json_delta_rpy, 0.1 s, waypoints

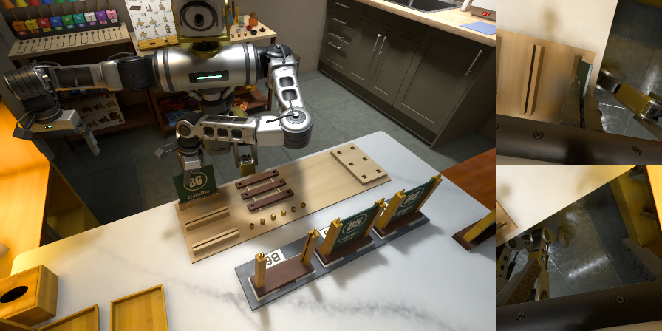R 249 -400 1032, 0 0 -100, 0 -100 0, 110. L 269 -115 883, 9 -22 -97, -96 -26 -3, 2. Base. Camera 854 4 1512, -70 10 -71, 16 99 -1

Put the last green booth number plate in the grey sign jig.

{"right": {"position": {"x": 0.5, "y": 0.5, "z": 0.1}}, "left": {"position": {"x": 0.0, "y": -0.1, "z": 25.2}, "rotation": {"roll": 0.0, "pitch": 0.8, "yaw": 0.0}, "grip": 0.00}, "base": {"forward": -0.5, "left": 0.1, "turn_left": 0.0}}
